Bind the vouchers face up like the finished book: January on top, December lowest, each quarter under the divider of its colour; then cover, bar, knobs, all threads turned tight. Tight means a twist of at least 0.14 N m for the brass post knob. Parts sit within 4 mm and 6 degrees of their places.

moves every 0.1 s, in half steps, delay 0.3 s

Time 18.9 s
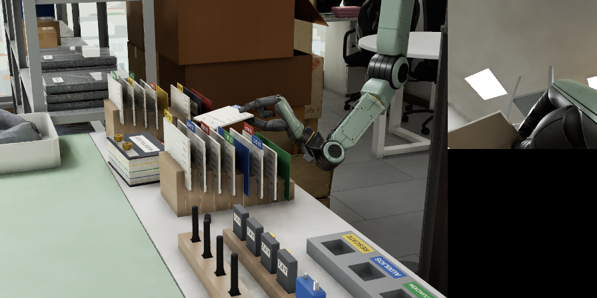C518 R515616673401504512498401515000t520549648i522566650m508554575r487552568e622595717

R496510499500502500500
R498510500
R498522498
R500540500
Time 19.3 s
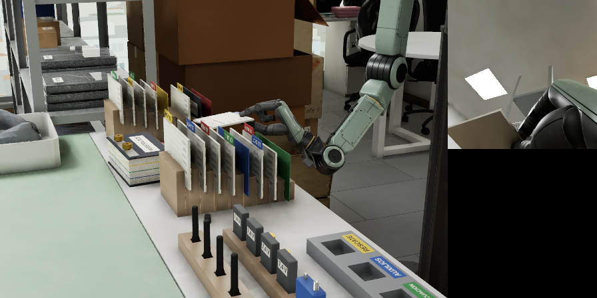C518 R515619674401504512498401515000t521549648i522566650m508554575r487552568e620594715

R500548500
R498544500t507535482
R498528500
R500512500t502535482
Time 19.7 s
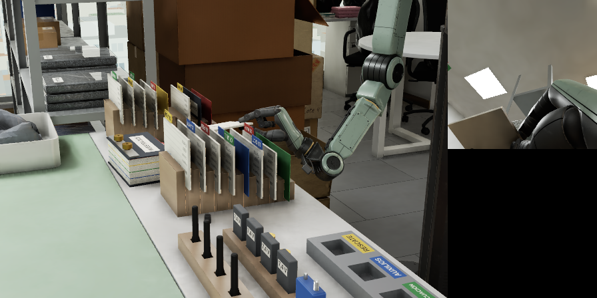C518 R515625674401503513499401515000t523548648i522565650m508554575r487552568e613593708

hold
hold
hold
hold
